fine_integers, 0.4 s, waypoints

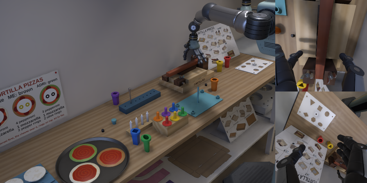R 473 -354 320, 0 0 -100, -64 77 0, 90, tips 0 -54 145, 23 53 146, 0 53 146, -23 53 147. L 640 14 141, -1 10 -99, 100 0 -1, 104, tips 0 62 146, 23 -103 129, 0 -60 147, -23 -102 129. Base. Camera -593 1542 949, 68 -56 -47, -66 -74 -8
47295,-35384,32035,-10752,29516,-57,9005,0,-5426,14493,2303,5257,14646,0,5349,14615,-2303,5276,14668,64021,1386,14096,-21625,-21601,-956,10407,0,6227,14567,2303,-10250,12932,0,-5950,14688,-2303,-10240,12924,0,0,0

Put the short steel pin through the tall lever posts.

47322,-35370,32030,-10758,29533,-79,9006,0,-5414,14474,2303,5338,14646,0,5360,14632,-2303,5247,14656,63931,7421,15413,-21692,-21225,-2398,7776,0,5171,14514,2303,-10283,12903,0,-4171,14685,-2303,-10253,12911,-2,-8,-2
